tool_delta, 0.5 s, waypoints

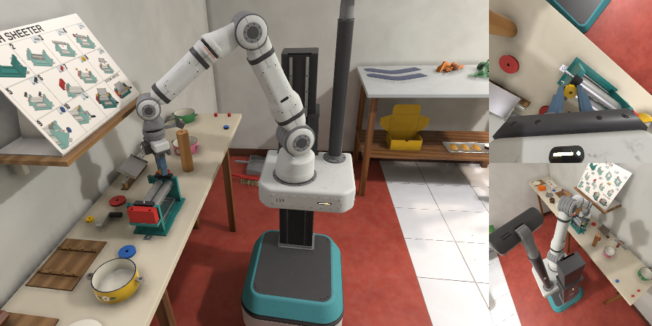R -311 579 960, 0 100 0, 53 0 -85, 25. Base. Camera 713, -3 51 86, 100 6 0

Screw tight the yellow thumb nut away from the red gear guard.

R500500499500500500512
